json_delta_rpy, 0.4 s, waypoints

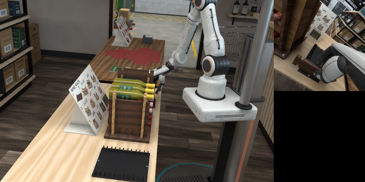R 291 -351 98, 4 0 -100, 95 -30 4, 19, tips 22 46 176, 34 86 178, 9 87 178, -14 57 94, -30 56 84. Base. Camera 796 1380 897, -20 -89 -41, -98 19 6

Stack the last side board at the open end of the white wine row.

{"arm": {"position": {"x": -0.2, "y": -0.2, "z": -7.6}, "rotation": {"roll": -0.1, "pitch": 0.0, "yaw": 0.0}, "grip": 0.07, "thumb": {"thumb_x": 0.1, "thumb_y": 4.0, "thumb_z": 0.2}, "index": {"index_x": 0.0, "index_y": -7.2, "index_z": -0.1}, "middle": {"middle_x": 0.0, "middle_y": -6.1, "middle_z": 0.2}, "ring": {"ring_x": -0.3, "ring_y": 0.2, "ring_z": 0.0}, "little": {"little_x": -0.3, "little_y": -0.6, "little_z": -0.6}}}
